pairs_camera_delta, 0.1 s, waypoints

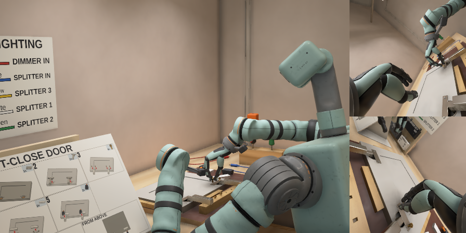R 134 211 1448, -4 99 16, -98 -7 19, 2, tips 13 32 105, 18 47 105, 4 47 106. L 11 168 1288, 2 69 72, 0 72 -69, 22, tips 13 -22 104, 18 -56 105, 4 -57 106. Base. Camera 490, -2 -99 -15

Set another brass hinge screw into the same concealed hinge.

R: position x=+0 y=+0 z=+0 rotation rx=+0.2 ry=+9.7 rz=+1.5 grip=-2 thumb thumb_x=+0 thumb_y=+3 thumb_z=-1 index index_x=+0 index_y=-1 index_z=+0 middle middle_x=+0 middle_y=-2 middle_z=+0 | L: position x=+0 y=+0 z=+0 rotation rx=+0.1 ry=+0.0 rz=+0.0 thumb thumb_x=+0 thumb_y=+0 thumb_z=+0 index index_x=+0 index_y=+0 index_z=+0 middle middle_x=+0 middle_y=+0 middle_z=+0 | base forward=+0 left=+1 turn_left=+0.0
